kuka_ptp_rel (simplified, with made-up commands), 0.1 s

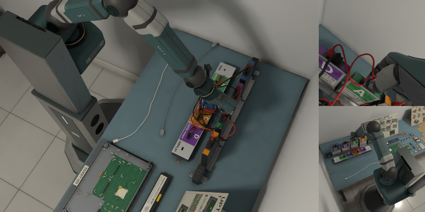R joints 85 49 96 -4 4, 131 -632 176, 5 -4 -100, 2 -100 4, 0, tips 15 37 124, 16 55 125, 6 45 63. Torso joints 768. Base. Camera -459 -804 1431, 35 29 -89, 52 -85 -7

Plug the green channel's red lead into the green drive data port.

PTP_REL {A1 0.02, A2 0.23, A3 -0.11, A4 -0.11, A5 -0.01}
